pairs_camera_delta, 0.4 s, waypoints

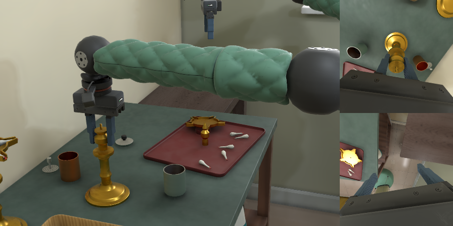R 143 -296 1734, 4 93 37, -3 -37 93, 110. L -163 63 1143, 3 93 38, -95 -9 30, 36. Camera 1457, -4 -93 -37

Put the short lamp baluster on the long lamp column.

R: position x=+1 y=+0 z=+0 rotation rx=+0.1 ry=+0.0 rz=+0.0 | L: position x=+0 y=+1 z=+0 rotation rx=+1.7 ry=+49.1 rz=+20.1 grip=-10
